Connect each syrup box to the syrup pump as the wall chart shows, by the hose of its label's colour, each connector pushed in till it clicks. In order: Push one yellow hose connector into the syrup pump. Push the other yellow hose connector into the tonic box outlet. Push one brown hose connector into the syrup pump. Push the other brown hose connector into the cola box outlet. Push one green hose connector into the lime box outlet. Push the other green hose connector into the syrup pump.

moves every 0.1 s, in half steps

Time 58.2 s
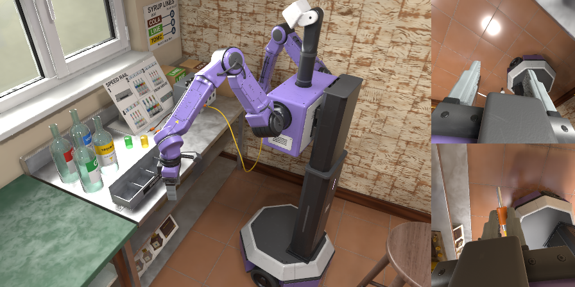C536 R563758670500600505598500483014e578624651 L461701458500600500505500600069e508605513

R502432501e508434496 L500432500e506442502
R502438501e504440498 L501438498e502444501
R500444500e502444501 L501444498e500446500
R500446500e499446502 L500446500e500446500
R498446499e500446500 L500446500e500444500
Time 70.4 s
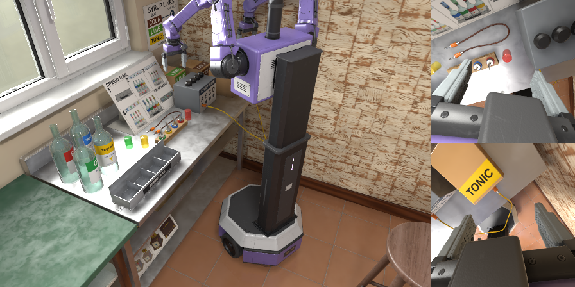C536 R538661720494599509584500555094e606568680 L443668647497600504584500555094e500568602

R493502500 B500500559
R494500498 L497502498 B500500568
B500500573
L503498495 B500500575
B500500575
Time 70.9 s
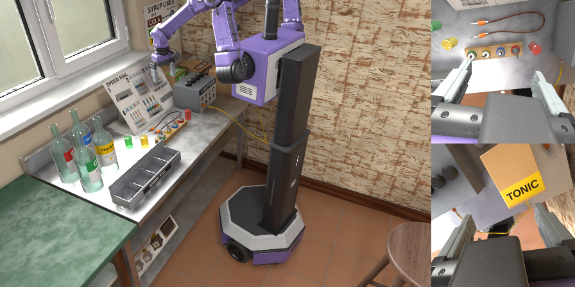C536 R507661709493599507568500574094e584568687 L433669615496600503568500573094e500568586

B500500572
B500500566
B500500556
B500500545
L502498501 B500500532
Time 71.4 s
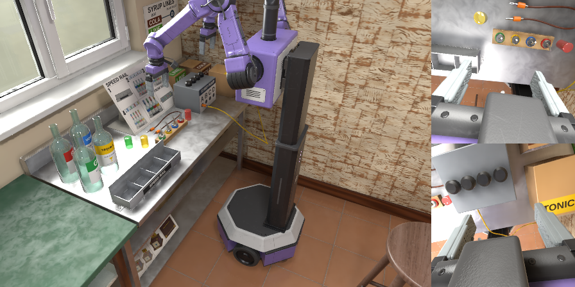C536 R484661694491599505551500586094e562568689 L431669587495600503551500586094e503568571

R503500502 L501498503 B500500517
hold
R502500504 L499500504
R502500504
R502500501
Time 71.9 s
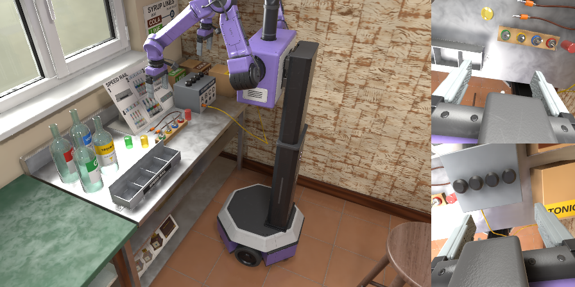C536 R480661691491599505547500588094e560568689 L432669581495600502547500588094e504568570

L500500500
hold
hold
hold
R508510517500510500500
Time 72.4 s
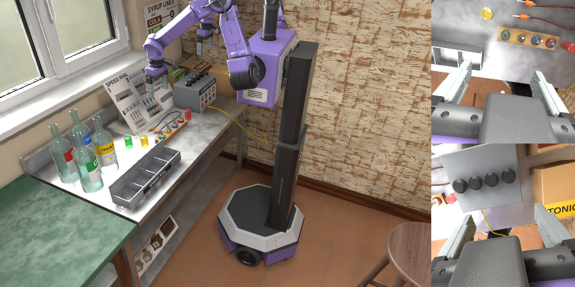C536 R480661691491599505547500588094e560568689 L432669581495600502547500588094e504568570

R517522535498520499500
R531542566498538496500
R544556589496552495500
R552568606496562495500
R554572613496566495500e489518527
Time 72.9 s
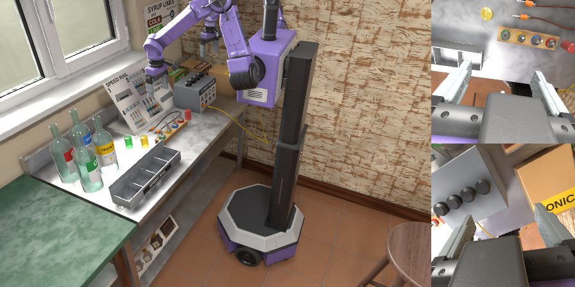C536 R487671706495600505572500570094e559569691 L432669581495600502547500588094e504568570

R555572616495568497500e487522534
R555572616497568498500e483528539
R555572616497568498500e481530543
R555574616497568498500e480536544
R553570612497566498500e481542547
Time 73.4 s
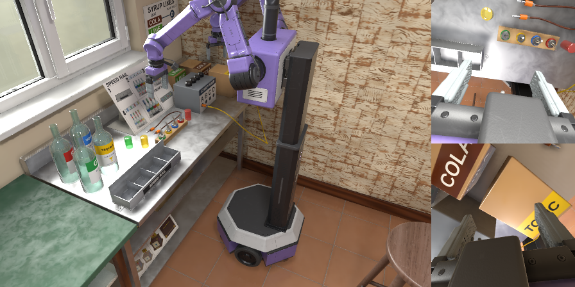C536 R497685727499600502594500533094e556575699 L432669581495600502547500588094e504568570

R549566603497562498500
R538550580496548499500
R528536559497534501500
R514520533500520500500
hold
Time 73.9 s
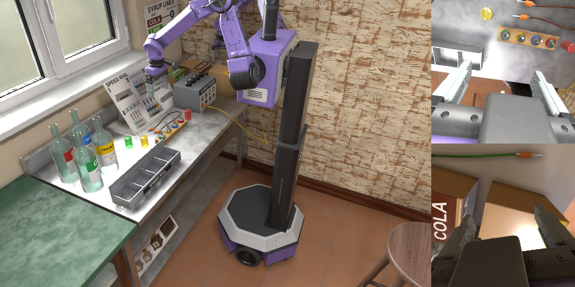C536 R505695743500600499600500501094e554582707 L432669582495600502547500588094e504568570

R502502504
hold
hold
hold
R500508500
R498520499
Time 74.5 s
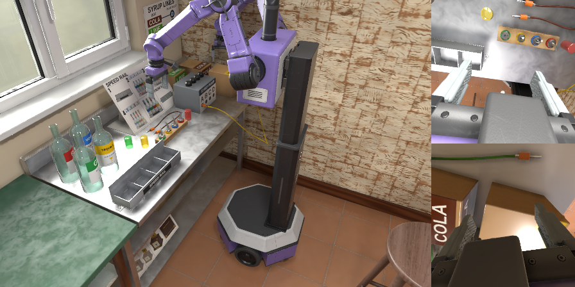C536 R505695744500600500600500499094e553583707 L432669581495600502547500588094e504568570

R498538499
R500552500
R500566500
R503576499
R503580499
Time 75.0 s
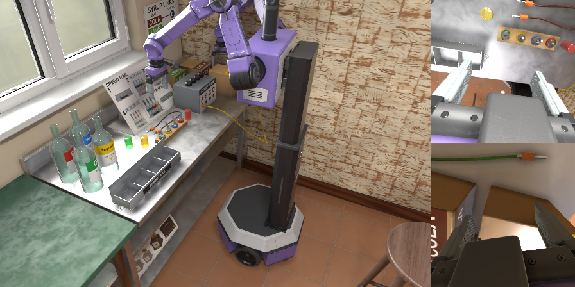C536 R505706744500600500600500500094e549588710 L432669581495600502547500588094e504568570

R501576498
R501562496
R503546492
R511528488
R516514484e508500506
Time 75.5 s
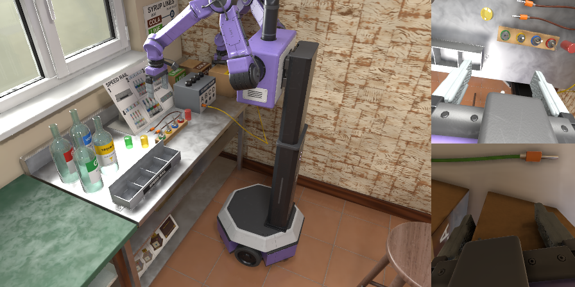C536 R505718743500600500600500499094e544595713 L432669581495600502547500588094e504568570

R525504481e515492503
R538504475e517488499
R549502473e518482495
R557502473e518482495
R558502474e518482495
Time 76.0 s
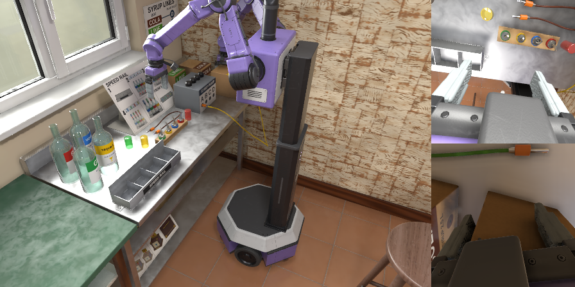C536 R511719740500600500600500498094e547592713 L431669581495600502547500588094e504568570

R557502476e517480492
R555502474e517482492
R554502473e514482493
R550502476e512486493
R540502479e509488494
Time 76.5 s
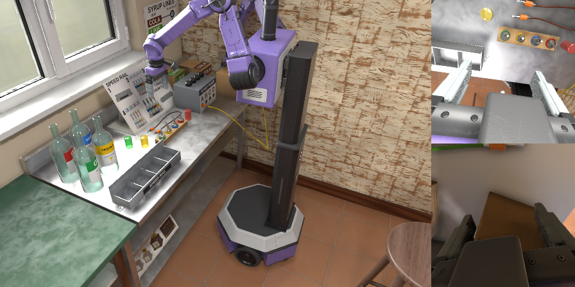C536 R520719736500600500600500498094e551589712 L431669582495600502547500588094e504568570

R529502486e503494495
Re499496497
hold
hold
hold
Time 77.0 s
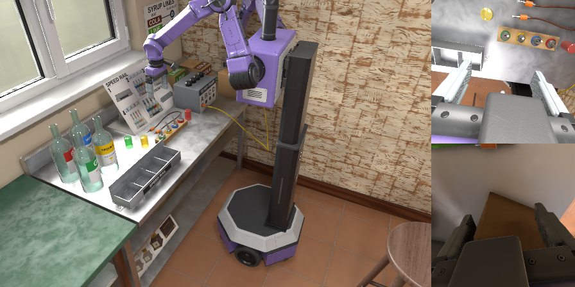C536 R523719735500600500600500498094e552588712 L431669582495600502547500588094e504568570

hold
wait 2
R503502502
R499500509
R499484512500496500500
R497460512500494500500
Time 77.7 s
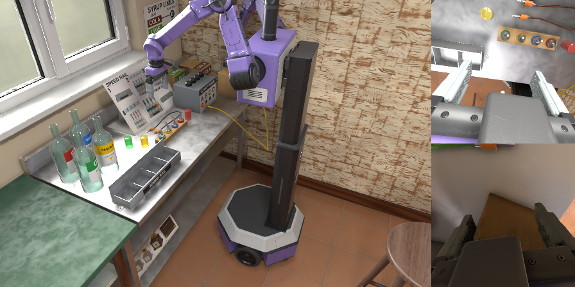C536 R523719735500600500600500499094e552588712 L432669581495600502547500588094e504568570

R490424508500492500500
R481398504500488500500
R462382499500486500500
R444384494500484500500
R417402491500484500500
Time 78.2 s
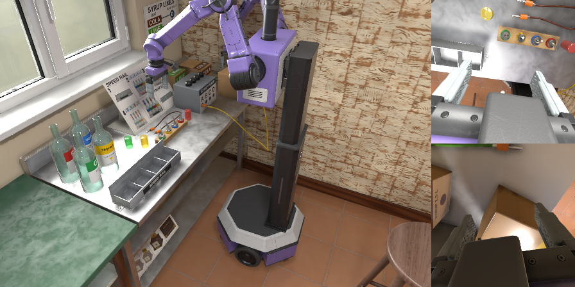C536 R518699736500600500600500507094e559579705 L432669581495600502547500588094e504568570

R395426485500484500500
R378452481500486500500e450508488
R367474476500486500500e433522496
R364492474500486500500
R364502474500486500500
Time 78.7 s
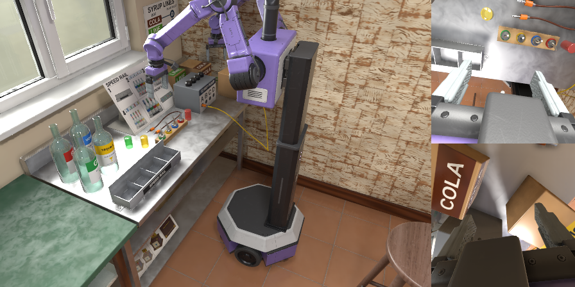C536 R494689733500600500598500518094e549579702 L432669581495600502547500588094e504568570

R372514475499486502500
R386522477499488502500
R417530483499490502500
R449532490
R477526494
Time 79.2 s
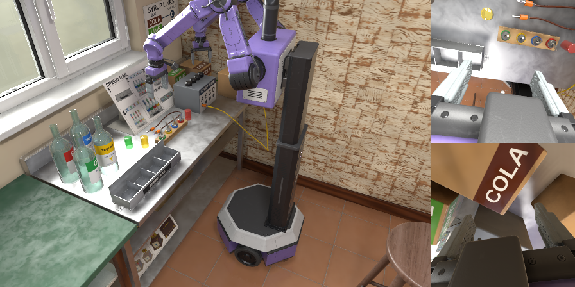C536 R474693729501600500597499525094e534588701 L432669581495600502547500588094e504568570

R494514498501498503500
hold
hold
R500500500500500500500
hold
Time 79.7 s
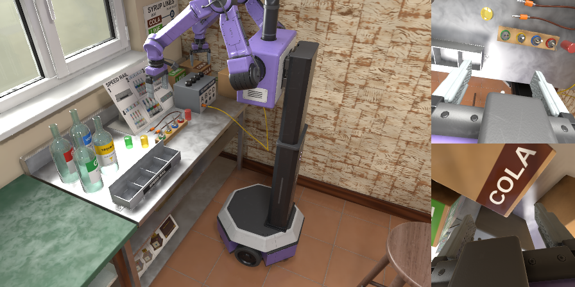C536 R472695728500600500596500526094e533590701 L432669581495600502547500588094e504568570

hold
hold
R500508500
R500518500
R500536500
R499550502
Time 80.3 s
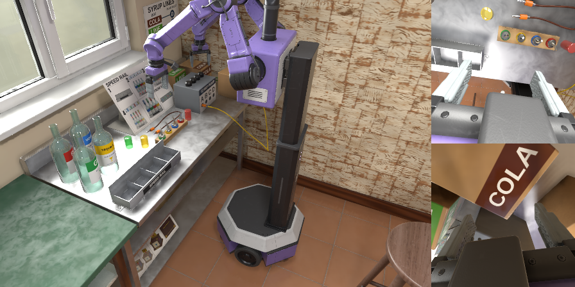C536 R472698728500600500596500526094e532591701 L432669581495600502547500588094e504568570

R499564502
R500574500
R500578500
R502574501e478546514
R501564503e483542515
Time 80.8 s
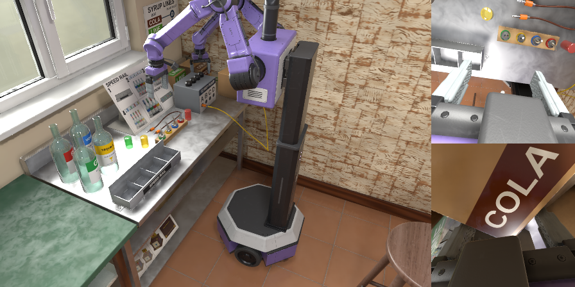C536 R472712728500600500596500526094e527599703 L432669581495600502547500588094e504568570

R498552506
R497532512
R496516517
R494504523
R496502528
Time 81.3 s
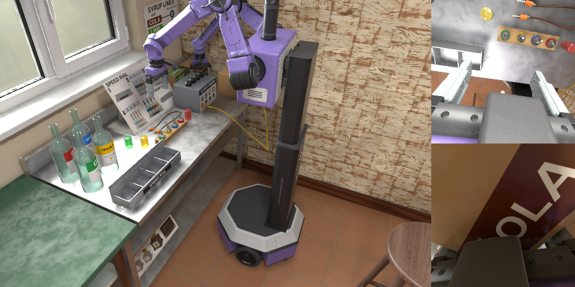C536 R471719730500600500596500527094e525605706 L432669581495600502547500588094e504568570

R496500538
R493500550
R492500555
R493500558
R494500559
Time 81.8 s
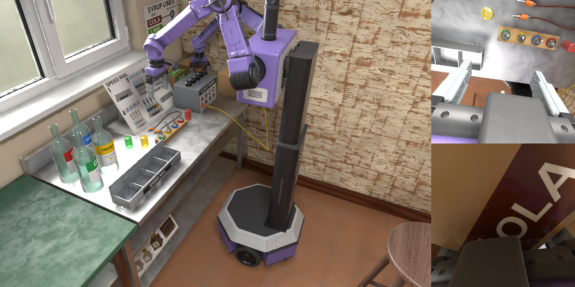C536 R470719738500600500596500527094e526609708 L432669581495600502547500588094e504568570

R494500559
R493500560
R493500560
R493500560
R494500559
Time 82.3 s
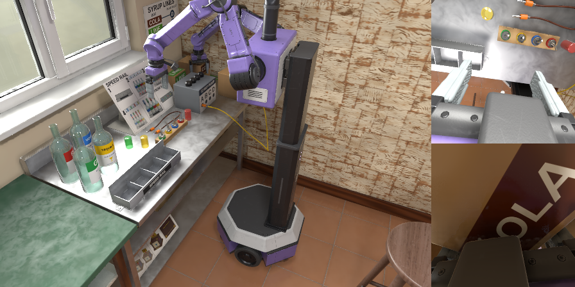C536 R469719748500600500596500528094e526616711 L432669581495600502547500588094e504568570

R496500553
R497500541
R498500528
hold
hold
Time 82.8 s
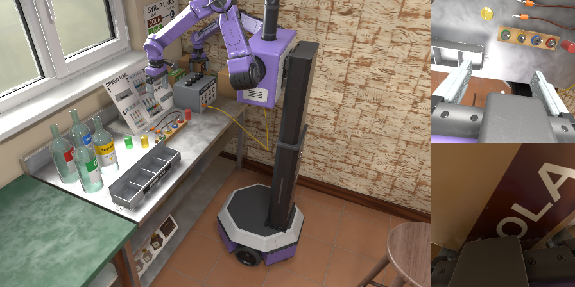C536 R468719754500600500596500528094e526621712 L432669581495600502547500588094e504568570

hold
hold
R504500498
R508498488
R508480484
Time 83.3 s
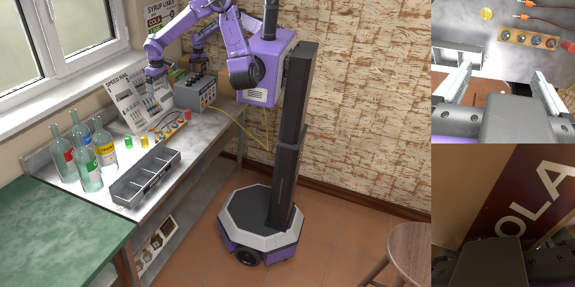C536 R468719754500600500596500527094e526620712 L432669582495600502547500588094e504568570

R507454483
R504416483
R504386483500498500496
R498368477500496500500e533414486
R492364468503492499492e533414479
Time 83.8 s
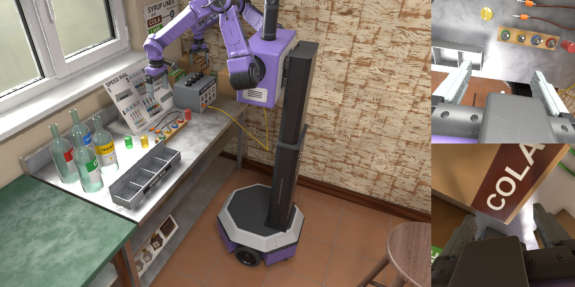C536 R469700750499600500596501528082e530606710 L432669581495600502547500588094e504568570

R482370452504486501500
R469380434506478502486
R454400414509470501500
R441422401511462502485
R432448390511456505500
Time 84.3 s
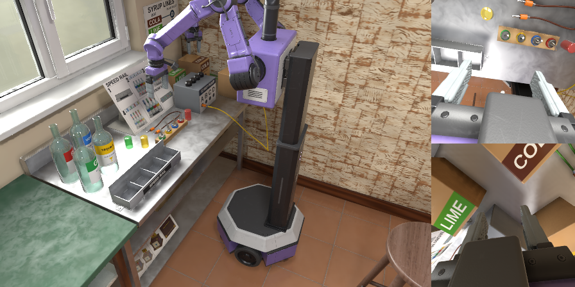C536 R461679735497600506589500545053e533591702 L432669581495600502547500588094e504568570

R425468385513454506485
R421484380513452509500
R419494379512452511485e470490451
R419504379511452512500e467500456
R419514379509452511486e463510458
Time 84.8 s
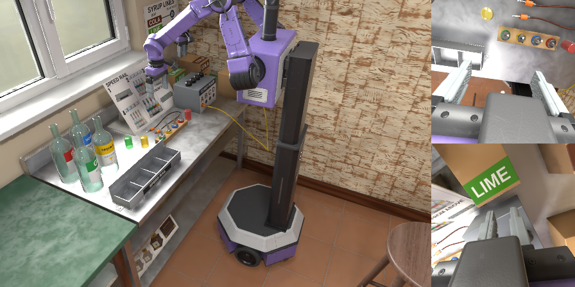C536 R446676713488599512572500570023e527587691 L432669581495600502547500588094e504568570

R421536387509454511500e454522460
R424558397508456513492
R436588419507462512500
R449610442503468509500
R465624470503478507500
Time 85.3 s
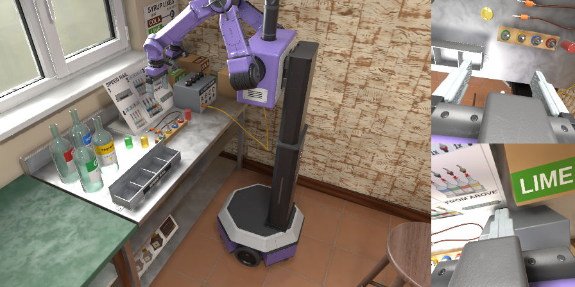C536 R431691693477597512547500588000e517594684 L432669581495600502547500588094e504568570

R479628491
R489614505501494503500
R498594511
R499564512
R502542508
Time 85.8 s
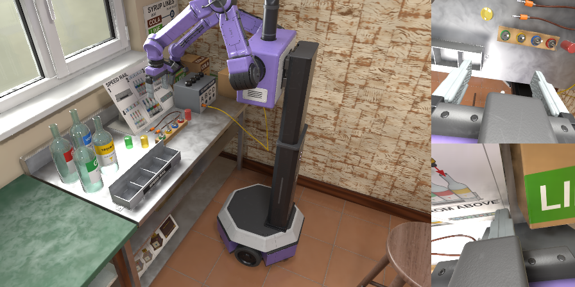C536 R429711693476596512543500590000e510607684 L432669581495600502547500588094e504568570

R501522506
hold
hold
hold
R503500507
R507500514
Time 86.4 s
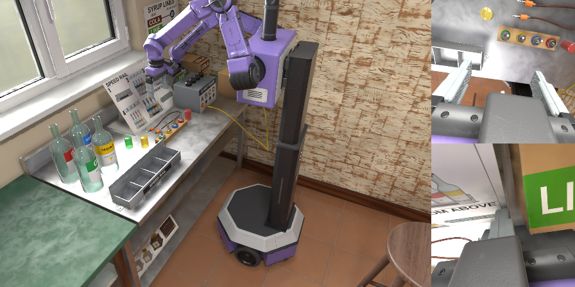C536 R429713694475596512543500590000e509609684 L432669581495600502547500588094e504568570

R512500525
R517500533
R521500538
R521500540
R521500548
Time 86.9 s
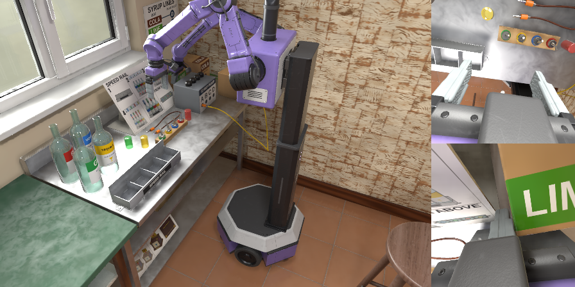C536 R432713699475596512543500590000e511608687 L432669581495600502547500588094e504568570

R522500550e518498534
R521500552
R521500552
R519500551
R518500548
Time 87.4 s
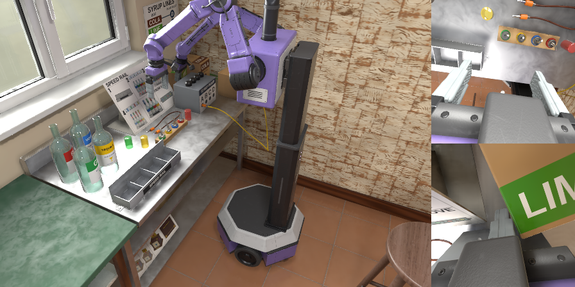C536 R437713708475596512543500590000e515607693 L432669581495600502547500588094e504568570

R516500542
R513500538
R508500527
hold
hold
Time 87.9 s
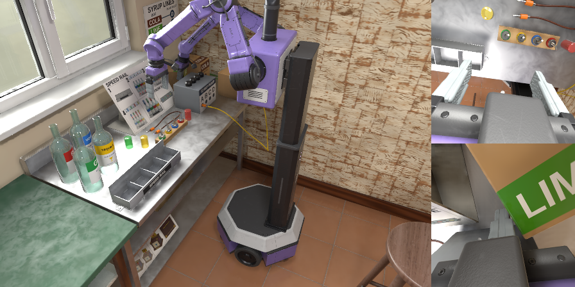C536 R439713712475596511543500590000e517607696 L432668581495600503547500588094e504568570

hold
hold
R487500491 L497508519501490503494e496502502
R477498473 L492516540503478507481e492504504
R477484466500498500500 L488530572505460511500e489510517
R484468470 L486538587506450513500e485516526
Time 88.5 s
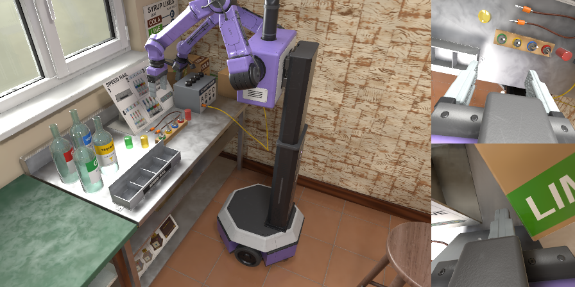C536 R437713710476596512543500590000e515607694 L431671587492600503538500593075e503568571

R493466481 L490532570504458512500e478510504
Le470500473
Le466492443
Le463492432
Le463496430
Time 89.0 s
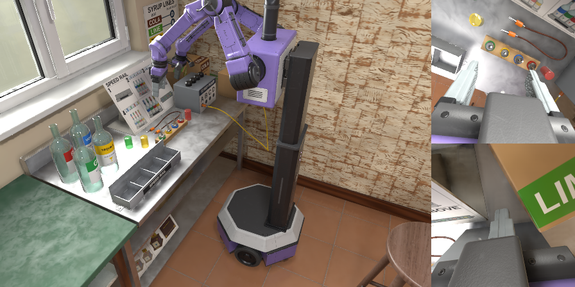C536 R436708708475596512542500591000e516604693 L429675595486599502520501598075e497569566

R501490498500498500514 L497504508502496501488e462502441
R510454499498494499506 L492520538502474508500e474514499
R524418504499490497500 L483540568502452516480
R552404520498488496508 L478558587500436522500
R570414532498488496500 L477562585500436522500e502552624
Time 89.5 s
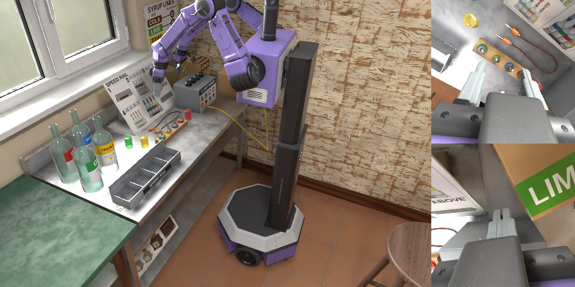C536 R438700707476596511539500592002e521598695 L427679601482598500504501600053e493573569

R560446528498492496500 L485548559499454516500e486540568
R535472516 Le468520505
R513490502499498497500 L496510507502490504500e459506463
R502496497 Le453502445
L498500499e450506438
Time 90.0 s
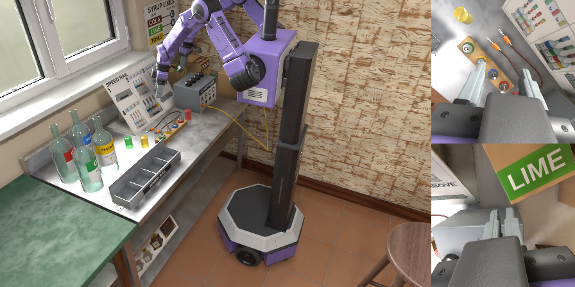C536 R446691711477597508535500594011e529592699 L425686610474596494479500598053e487577573

Le448510434
R513498509500498500508 L497508508499494502494e451520455
R544488527499496497500 L486534522497472508500e468534519
R580480546499492497508 L473564530494450516492e487556585
R605480563499490497500 L464592529492436519500
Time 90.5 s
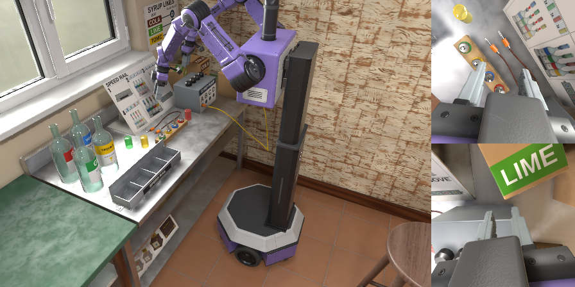C536 R452690715478597508533500594027e534589701 L423690612472596490467501594053e479582570

R618486571498490496509e605480555 L460606524490430522500e487600616
R622490574498490496500e609488553 L461616512488428521500e469620590
R619490570499490494508e611496550 L463620502487430520500e455636564
R619490567499490494500 L468618493486434517500e454644544
R619490567499490494508 L478608490486440514500e468640537
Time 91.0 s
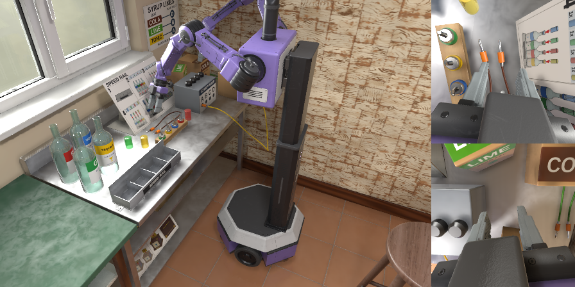C536 R474687728478597506527500596044e556587712 L415711615471590469429501570045e472607588

R621492571499490494500 L490584493489454512500e481612526
R623492572499490494509 L499558497492468509500e496580521
R623492572499490494500 L503532499
R620494568499488494506e571488487 L501514498
R614494564499490494500e524454461 L500504500500498500500
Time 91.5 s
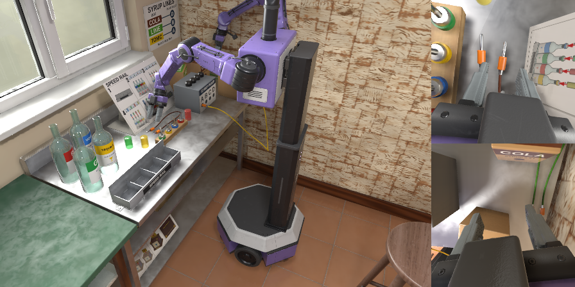C536 R500685744481598503519501598067e578589716 L414725614475586455412500548045e470623592

R602492560501492496503e491438446
R578490549502494497500e481448453
R555492537e484468470
R532494521e489482483
Re493492493
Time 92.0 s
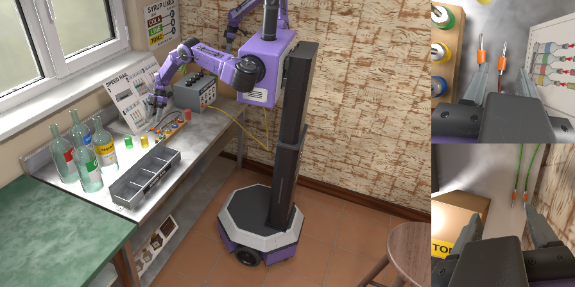C536 R515684753482598502514500599070e577580708 L413725614476586455412500548045e470623592

R505500503
hold
hold
L497510493500500500494
L495522489499498502486
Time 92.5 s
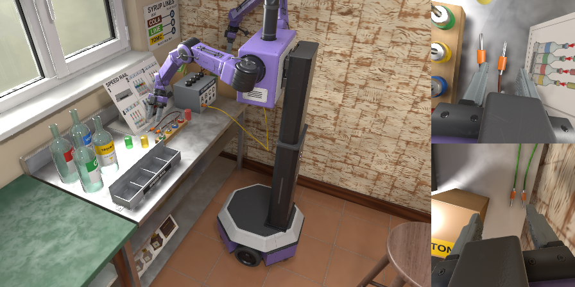C536 R516684753483598503514500599070e576580708 L413725614476586455412500548045e470623592

L492538483
L491550482
L491552484
L495546489
L499532494499500502500
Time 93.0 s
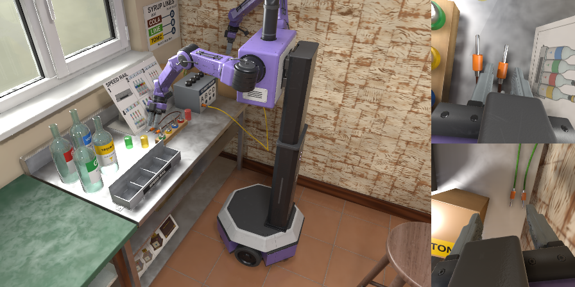C536 R516684753483598503514500599070e576580708 L412734611476586454412500547031e469631591

L499520497
L500512500
hold
L500502500
L500500500500500500494
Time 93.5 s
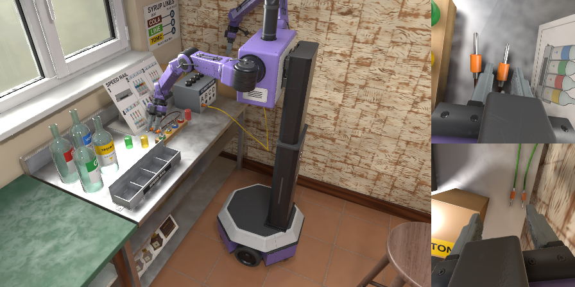C536 R516684754483598503514500599070e576580708 L412737611475585454412500547031e469634592

hold
hold
hold
L500500500500500500475
hold
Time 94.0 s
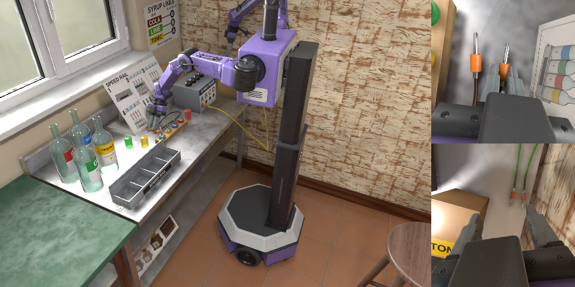C536 R516684754483598503514500599070e576580708 L412737611475585454412500547015e469634592

hold
hold
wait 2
L500486500503500499500
L500468500504500498500
L496440502508502496500
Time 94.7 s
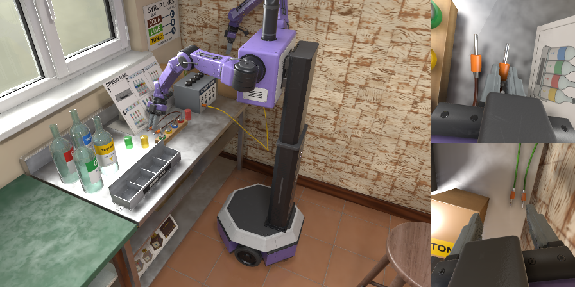C536 R516684754483598503514500599070e576580708 L412734611475586455412499547014e469632592

L498416503512502493500e491414477
L497396505512504493500e492402468
L497388505512504493500
L498384506509504494500
L497382508509502494500
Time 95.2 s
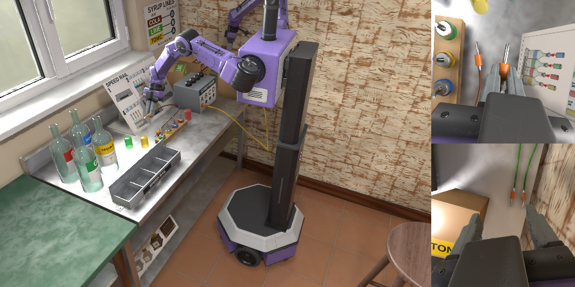C536 R516684753483598503514500599070e576580708 L411713612477590463413499550014e468613586

L501382510506502494500
L501380510506502494500e513428466
L502380511e515434467
L502380511502504497500
L502382511
